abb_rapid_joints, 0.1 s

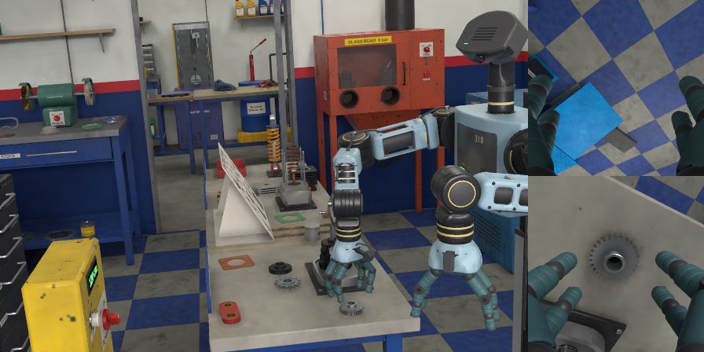R joints 83 7 -99 79 84 -79 54, 459 35 856, 0 0 -100, 94 33 0, 67, tips 18 -41 131, 19 42 131, -19 43 131, -19 -42 131. L joints 66 88 -58 97 -90 99 149, 413 491 1001, 0 0 -100, -77 64 0, 110, tips 19 63 131, 19 -63 131, -19 -63 131, -19 63 131. Torso joints 690. Base. Camera 890 1454 1517, -16 -96 -24, -98 18 -7
T_ROB_R: MoveAbsJ [82.7,7.3,-99.2,79.2,84.5,-78.8,53.9], vmax, fine, tool0;
T_ROB_R: g_MoveTo 67.3;
T_ROB_R: Set_thumb [18.4,-41.3,131.0];
T_ROB_R: Set_index [18.6,42.2,131.3];
T_ROB_R: Set_middle [-18.6,42.8,131.4];
T_ROB_R: Set_ring [-18.6,-41.8,131.2];
T_ROB_L: MoveAbsJ [66.3,87.5,-57.8,96.8,-89.9,98.5,148.9], vmax, fine, tool0;
T_ROB_L: g_MoveTo 109.8;
T_ROB_L: Set_thumb [18.6,62.9,131.4];
T_ROB_L: Set_index [18.6,-63.1,131.2];
T_ROB_L: Set_middle [-18.6,-63.3,131.2];
T_ROB_L: Set_ring [-18.6,63.1,131.2];
Set_torso [690.2];
Set_base [0.0,0.0,0.0];

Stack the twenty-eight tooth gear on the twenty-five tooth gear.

T_ROB_R: MoveAbsJ [81.0,7.2,-100.1,78.5,83.2,-77.3,53.7], vmax, fine, tool0;
T_ROB_R: g_MoveTo 59.7;
T_ROB_R: Set_thumb [18.4,-36.3,131.1];
T_ROB_R: Set_index [18.6,38.2,131.3];
T_ROB_R: Set_middle [-18.6,38.8,131.4];
T_ROB_R: Set_ring [-18.6,-36.8,131.2];
T_ROB_L: g_MoveTo 110.3;
T_ROB_L: Set_thumb [18.6,63.5,132.0];
T_ROB_L: Set_index [18.6,-63.9,131.3];
T_ROB_L: Set_middle [-18.6,-63.2,131.3];
T_ROB_L: Set_ring [-18.6,63.8,131.0];
Set_base [-0.1,-0.2,0.0];
